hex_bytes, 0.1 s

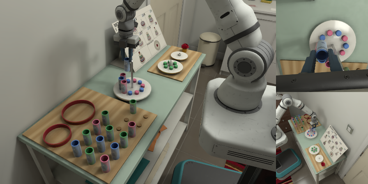R -54 527 936, 0 100 0, 93 0 -37, 27. Base. Camera 1447, 0 62 79, 100 0 0

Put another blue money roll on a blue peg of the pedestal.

807804800800800800C69800800800
